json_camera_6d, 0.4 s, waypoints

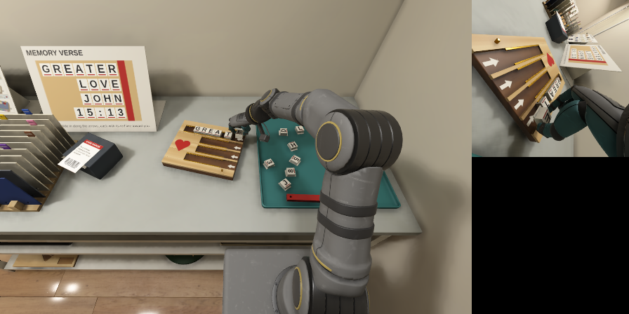R 13 -88 783, 8 34 94, -97 -19 15, 12, tips 13 23 104, 14 56 105, 5 38 53. Base. Head 0 53. Camera 633, 0 -61 -79
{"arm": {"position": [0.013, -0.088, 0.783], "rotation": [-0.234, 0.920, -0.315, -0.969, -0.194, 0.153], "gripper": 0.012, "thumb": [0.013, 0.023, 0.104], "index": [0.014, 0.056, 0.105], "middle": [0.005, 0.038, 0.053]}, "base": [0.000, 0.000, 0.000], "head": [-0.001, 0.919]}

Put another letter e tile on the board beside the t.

{"arm": {"position": [0.014, -0.079, 0.798], "rotation": [-0.234, 0.920, -0.315, -0.969, -0.194, 0.153], "gripper": 0.000, "thumb": [0.014, 0.034, 0.101], "index": [0.014, 0.045, 0.102], "middle": [0.005, 0.037, 0.053]}, "base": [0.000, 0.000, 0.000], "head": [-0.001, 0.919]}
